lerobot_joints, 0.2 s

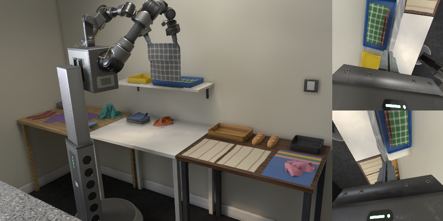R joints 145 19 -126 81 -70 43 42, 588 -211 1492, 26 9 -96, 91 30 28, 2. L joints 142 5 -103 89 -71 33 104, 518 7 1494, 33 -15 -93, -92 -28 -28, 2. Torso joints 941. Base. Camera -759 -1875 1645, 57 77 -29, 79 -61 -6
{"right_j1.pos": 144.6, "right_j2.pos": 18.9, "right_j3.pos": -125.9, "right_j4.pos": 81.0, "right_j5.pos": -69.9, "right_j6.pos": 42.6, "right_j7.pos": 41.8, "right_grip.pos": 2, "left_j1.pos": 142.0, "left_j2.pos": 5.5, "left_j3.pos": -103.2, "left_j4.pos": 88.5, "left_j5.pos": -71.1, "left_j6.pos": 33.2, "left_j7.pos": 103.8, "left_grip.pos": 2, "t1.pos": 940.6, "forward.pos": 0.0, "left.pos": 0.0, "turn_left.pos": 0.0}

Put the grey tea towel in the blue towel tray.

{"right_j1.pos": 143.5, "right_j2.pos": 18.0, "right_j3.pos": -126.1, "right_j4.pos": 78.5, "right_j5.pos": -69.0, "right_j6.pos": 42.1, "right_j7.pos": 41.2, "right_grip.pos": 0, "left_j1.pos": 141.6, "left_j2.pos": 5.2, "left_j3.pos": -104.5, "left_j4.pos": 86.7, "left_j5.pos": -71.1, "left_j6.pos": 32.6, "left_j7.pos": 101.6, "left_grip.pos": 0, "t1.pos": 940.6, "forward.pos": 0.1, "left.pos": 0.0, "turn_left.pos": 0.0}
